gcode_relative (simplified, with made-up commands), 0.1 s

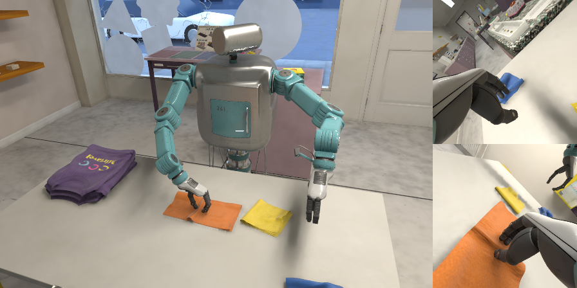R 589 11 816, 0 4 -100, 4 100 4, 22, tips 15 29 124, 21 66 126, 4 66 126. L 679 428 968, 0 0 -100, -100 0 0, 39, tips 15 -20 124, 21 -74 125, 4 -75 126. Base. Camera 1458 420 1618, -82 -31 -48, -33 94 -4

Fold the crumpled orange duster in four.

T1 G91 G1 X0.5 Y0.0 Z0.2 A0.3 B-0.2 C0.0 S3.0
T1 M100 (thumb) 1.0 10.0 -3.8
T1 M100 (index) -0.5 -6.5 -1.9
T1 M100 (middle) 0.0 -3.5 -1.0
T2 G91 G1 X0.0 Y0.0 Z0.0 A0.0 B0.0 C0.0 S39.7
